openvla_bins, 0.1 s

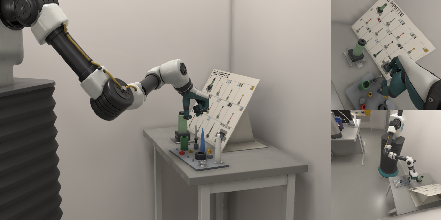R 107 33 1576, 7 96 25, 71 -23 67, 15, tips 17 25 106, 17 67 108, 6 44 74, -10 40 66, -22 39 60. Base. Camera 468, -1 -98 -20

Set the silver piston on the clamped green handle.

130 131 130 129 124 127 36 127 127 127 128 126 127 128 128 128 128 128 127 128 128 128 128 128 128
